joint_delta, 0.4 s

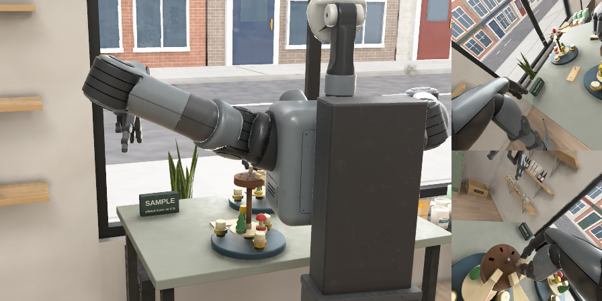R joints 80 50 -77 130 50 -60 62, 463 92 233, 6 6 -100, 69 71 9, 0, tips 16 35 124, 25 59 125, 6 44 68, -13 41 61. L joints 69 130 -68 126 118 -47 -4, 457 438 312, 0 -1 -100, -96 27 0, 96, tips 17 10 123, 29 -103 124, 6 -103 124, -13 -40 66. Torso joints 675. Base. Camera -1096 447 670, 96 -17 -24, -17 -98 1

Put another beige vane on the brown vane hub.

R492497493498486503503500t501504499i500496499m500500500r500500500 Lt500500500i500500500m500500500r500499499 B500500500
